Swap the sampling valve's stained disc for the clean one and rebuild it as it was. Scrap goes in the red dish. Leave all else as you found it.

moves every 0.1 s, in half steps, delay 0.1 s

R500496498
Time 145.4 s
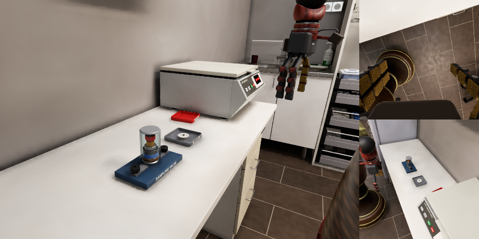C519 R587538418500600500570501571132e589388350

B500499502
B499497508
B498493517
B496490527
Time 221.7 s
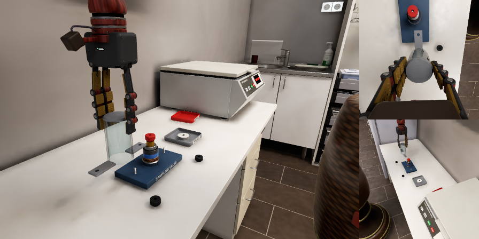C519 R466543361501600501587500450056e545405350

R483596451
R491582477
R500554494
R502528500498500502518
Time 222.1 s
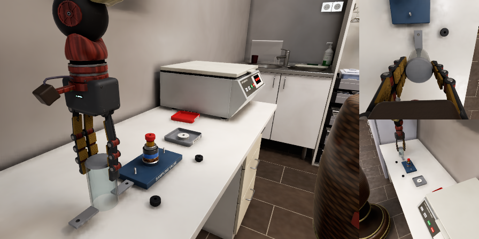C519 R461562349501600501587499450056e535417345

R504508500
hold
hold
hold
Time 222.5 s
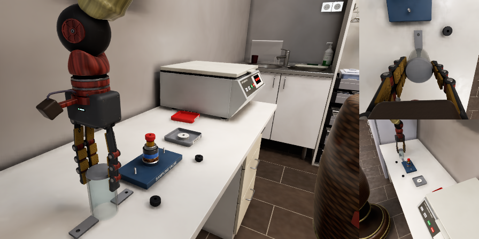C519 R461566349500600500587500450057e534420345

hold
hold
hold
hold
hold
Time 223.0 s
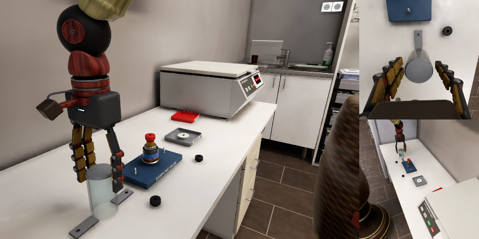C519 R461566349500600500587500450074e534420345

R502476500
R502458500
R502444500
R506448506502506500465
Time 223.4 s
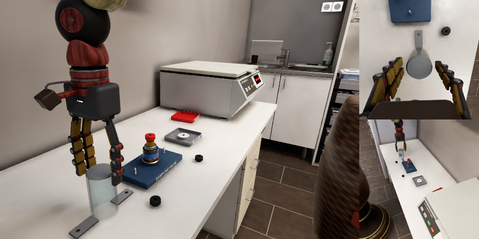C519 R461561349500600500587500450074e535417345

R518454535502534500500
R535464572500562500500
R549480607498578500500
R558494625500580500500
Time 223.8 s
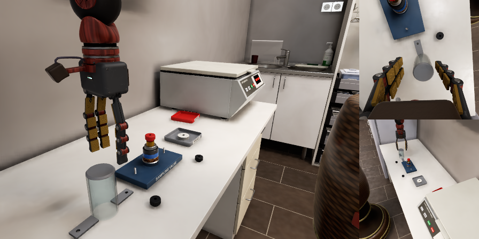C519 R465553359500600500568500427074e540411348

R562504628502580500500
R558504623502580500500
R548500601502580500500
R539498574502574498500
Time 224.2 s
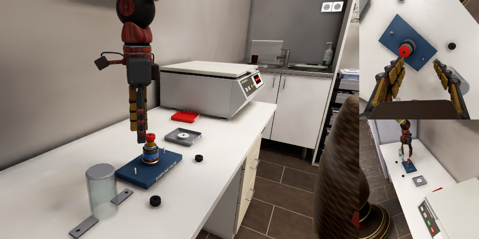C519 R477554386500600499515499401065e546408362

R520496539502548500500
R507496514502518500500
R502498500
hold
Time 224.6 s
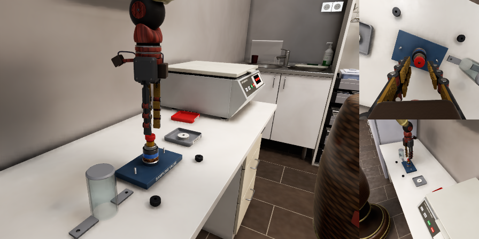C519 R481554393500600500487500401039e549408367

hold
hold
R504504498
R504512498500500500480
R502524498
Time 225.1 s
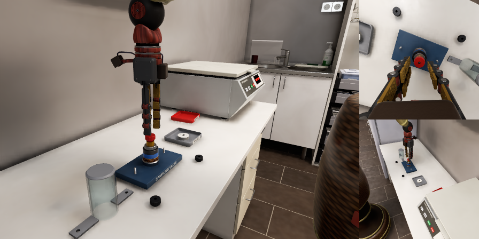C519 R481555393500600500487500401039e548408367

R500528500
R504520500
hold
hold
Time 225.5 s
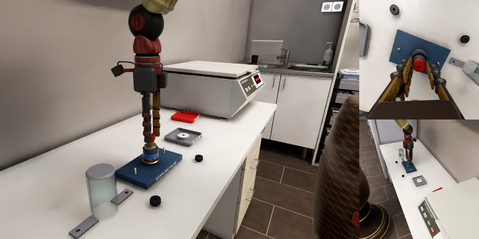C519 R481560393501600500487500401028e546412368

hold
hold
R504494500502500500493
hold
hold
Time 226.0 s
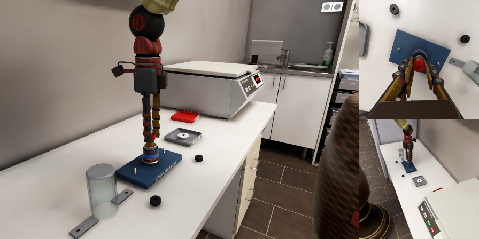C519 R481560393500600500487500401026e546412368

R504494500500450500500
R504494500500400500500
R502494500500376500500
R502494500500376500500
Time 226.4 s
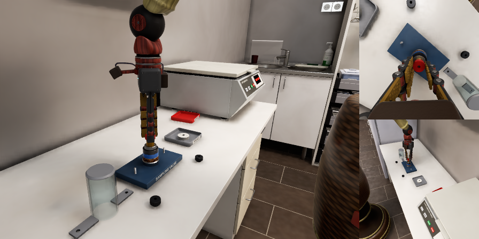C519 R481560393500600500531500405026e546411368

R502494500500376500500
R502494500500376500500
R502494500502376500500
R502494500502376500500
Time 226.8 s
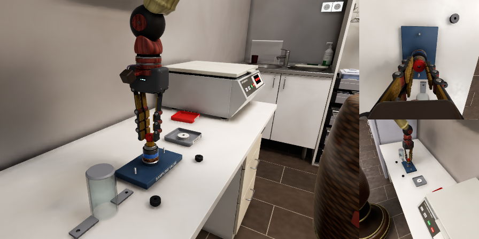C519 R481560393500600500594500465026e546411368

R502494500500376500500
R500494500500376500500
R500494500500376500500
R500494498500376500500
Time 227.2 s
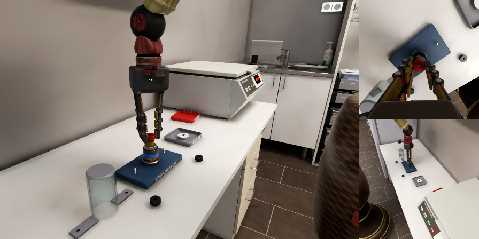C519 R481560393500600499586501551026e546411368

R500494498502376500500
R500494498502376500500
R500494498500376500500
R502494498500376500500
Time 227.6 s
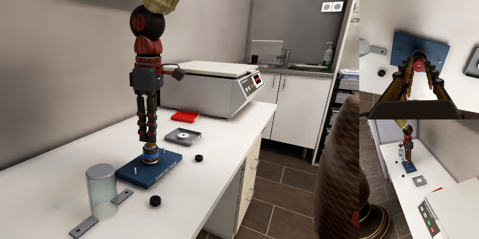C519 R481560393500600500514500599026e546411368

R502494498500376500500
R502494498500376500500
R502494498500376500500
R502494498500376500500
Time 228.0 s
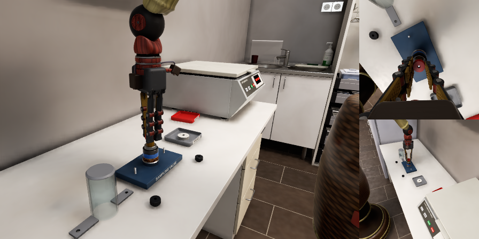C519 R481560393500600500431500573026e546411368

R502494498500376500500
R502494498500376500500
R502494498500376500500
R502494498500376500510
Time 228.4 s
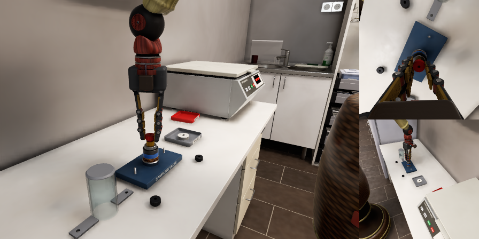C519 R481560393500600500400500492026e546411368

R502494498502376500507
R504494498502384500500
R504494498500426500500
R502494498500470498500
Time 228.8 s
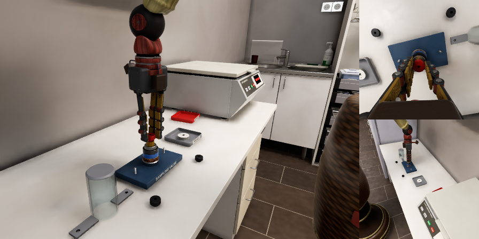C519 R481560393500600500439500421028e546411368

R502496500
R502498500500500500500
hold
R504496500
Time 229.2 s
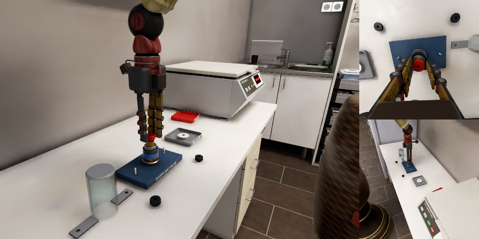C519 R481560393500600500444500417033e546411368

hold
hold
hold
R504496500500550500500
R504496500500600500500
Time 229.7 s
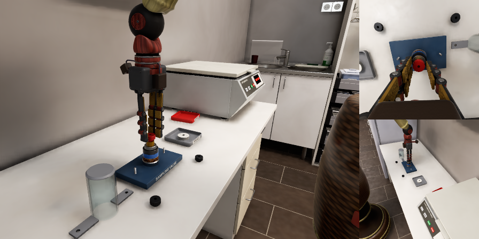C519 R481560393500600500441500419033e546411368

R502496500500622500500
R502496498500624502500
R502496498500624502500
R504496498500624500500
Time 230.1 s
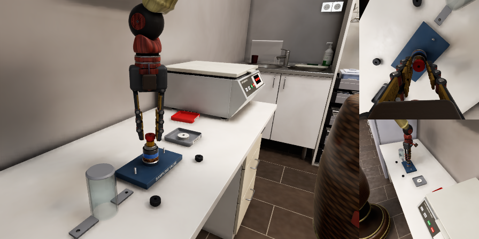C519 R481560393500600500400500493033e546411368

R502496500500624500500
R502498500500624500500
R502498500500624500500
R502496500500624500500
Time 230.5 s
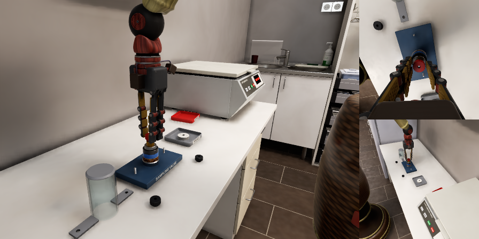C519 R481560393500600500432501573033e546411368

R502496498500622500500
R504496498500622500500
R504496498500624502500
R502496500500624502500
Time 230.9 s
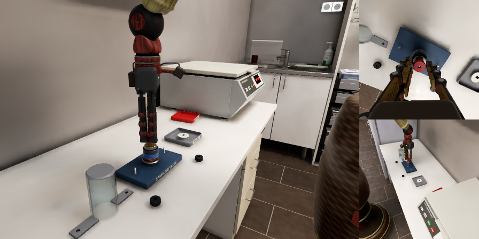C519 R481560393500600499514501599033e546411368

R502496500500624500500
R502496500500624500500
R502496498500624500500
R504496498500624500500
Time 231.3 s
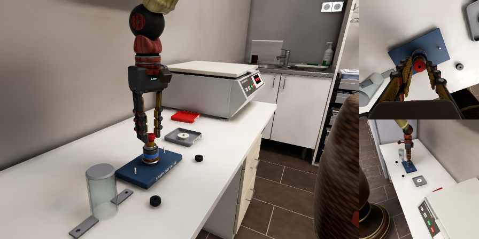C519 R481560393500600500586500551033e546411368

R502496500500624500500
R502496500500624502500
R502496500500624502500
R504496498500624500500
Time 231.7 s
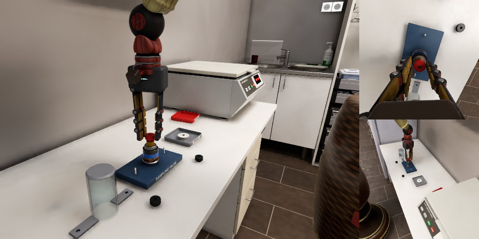C519 R481560393500600500593500464033e546411368

R502496498500624500500
R502496500500622500488
R504496500500622502500
R504496500502616502500
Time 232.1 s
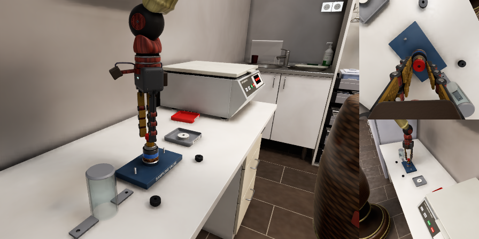C519 R481560393500600500531500405033e546411368

R502496498502574500500
R500496498500530500500
hold
hold
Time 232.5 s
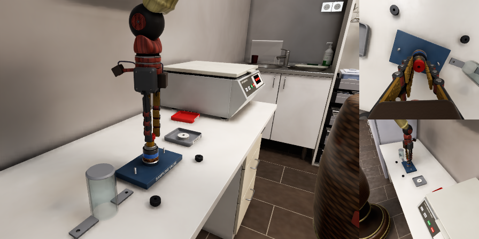C519 R481560393500600500486500401026e546411368

hold
hold
R502496500500448500500
R502496500500398500500
R502496500500376500500
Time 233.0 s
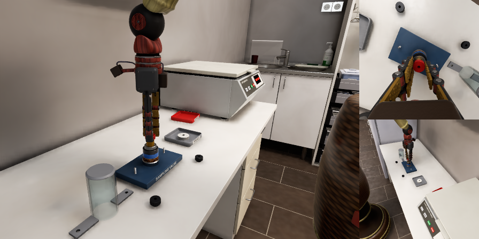C519 R481560393500600500510500400026e546411368

R500496500500376500500
R500496500500376500500
R500496500500376500500
R500496498500376500500
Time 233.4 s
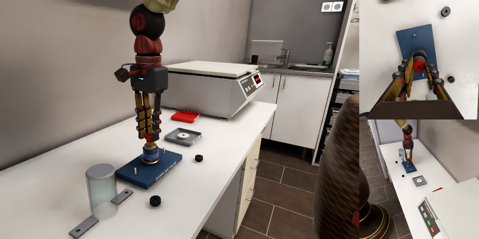C519 R481560393500600500584500446026e546411368

R500496498500376500500
R502496498500376500500
R502496498500376498500
R502496498500376498500
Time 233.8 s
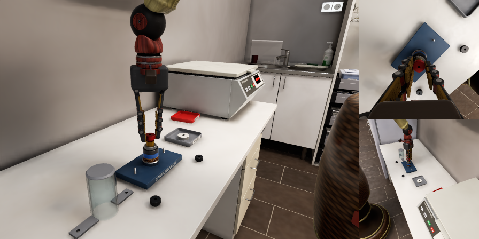C519 R481560393499600500595501531026e546411368

R502496498500376498500
R502496498500376500500
R502496498500376500500
R502496498500376498500
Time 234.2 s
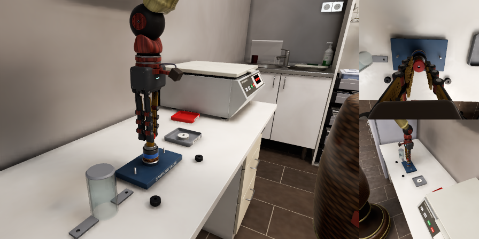C519 R481560393500600500535500594026e546411368

R502496498500378498500
R504496498500376500500
R504496498500376500500
R504496498500376500500
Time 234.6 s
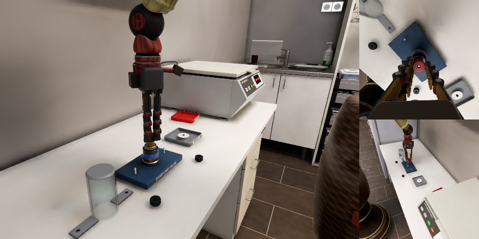C519 R481560393500600500449500586026e546411368

R504496498500376500500
R504496498500376500500
R504496500500376498500
R504494500500376498500
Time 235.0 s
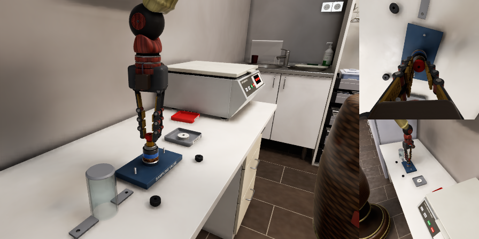C519 R481560393500600500401500514026e546411368

R504494500500376500510
R504494500500376500507
R502494500502384500500
R502494500502426500500
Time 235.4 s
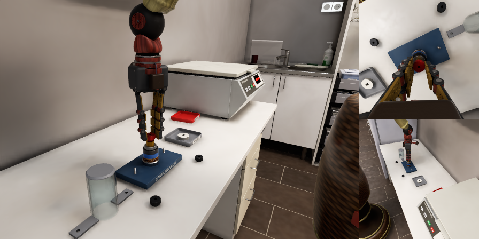C519 R481560393500600500427500432026e546411368

R502496500500472500500
hold
R502498500500500500500
hold
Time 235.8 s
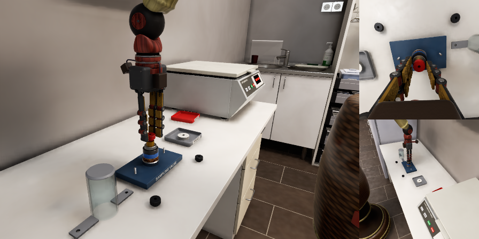C519 R481560393500600500444500417033e546411368

hold
R502494498500550500500
R502496498500600500500
R502496500500622500500
R504498500500624500500
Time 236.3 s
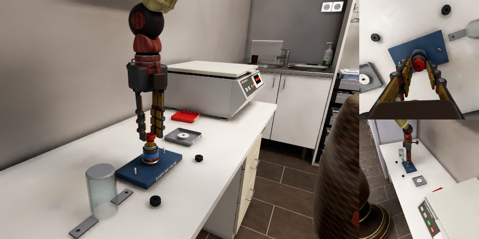C519 R481559393500600500419500441033e546411368

R504496500500624502500
R504496498502624502500
R502496498500624500500
R500496498500624500500
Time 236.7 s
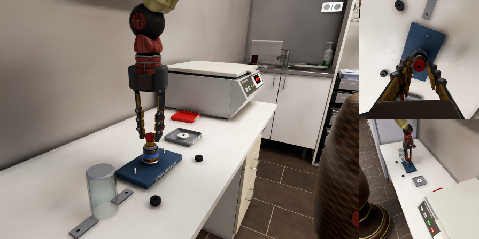C519 R481560393500600500403500526033e546411368

R502496500500624500500
R504496500500624500500
R504496500500624500500
R502496500500624502500
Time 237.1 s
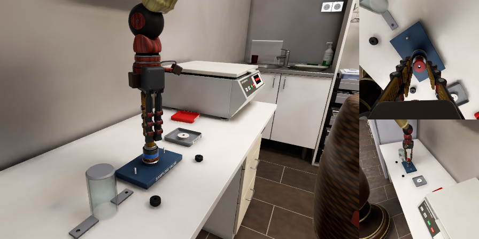C519 R481560393500600500460500592033e546411368

R502496498500624502500
R504496498500622500500
R502496498500622500500
R502496500500624500500
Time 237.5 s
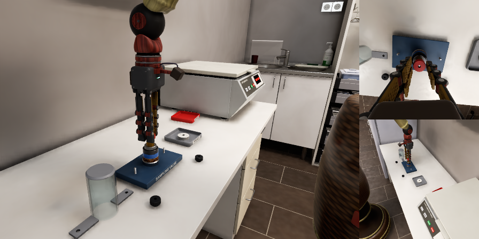C519 R481560393500600500546500589033e546411368

R502496500500624502500
R502496500500624502500
R502496498500624500500
R502496498500624500500
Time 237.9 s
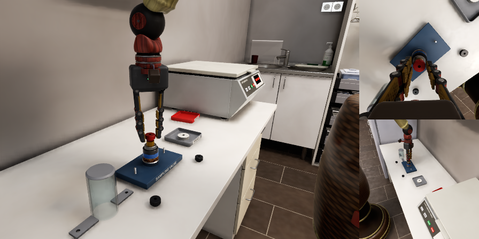C519 R481560393500600500598500520033e546411368

R502496500500624502500
R504496500500624502500
R504496500500624500500
R502496498500624500488
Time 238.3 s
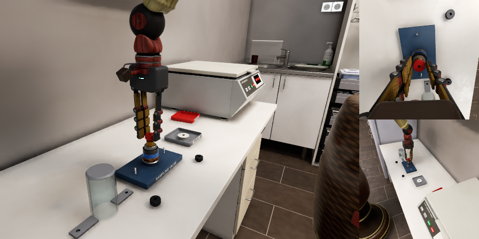C519 R481560393500600500577500436033e546411368

R502496498500624500500
R502496500500614502500
R502496500500574502500
hold
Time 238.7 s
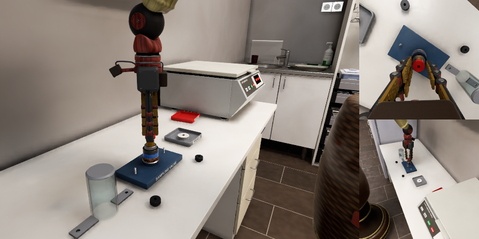C519 R481560393500600500500500400033e546411368

hold
hold
hold
hold
